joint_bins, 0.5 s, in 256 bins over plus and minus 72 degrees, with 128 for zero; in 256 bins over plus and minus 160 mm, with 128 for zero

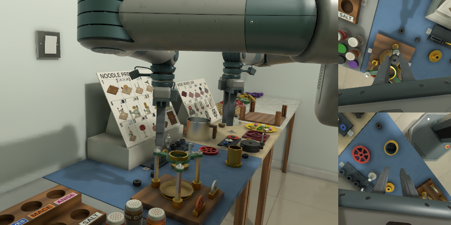R joints 79 52 -87 138 82 -92 49, 414 -222 190, 0 0 -100, -61 79 0, 32. L joints 90 30 -99 112 -94 81 111, 534 95 178, 0 0 -100, 46 -89 0, 25. Torso joints 784. Base. Camera 151 808 449, 44 -87 -22, -89 -46 5

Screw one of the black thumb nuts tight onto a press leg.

128 128 128 128 128 128 128 63 126 127 127 126 126 127 127 1 128 128 128 128
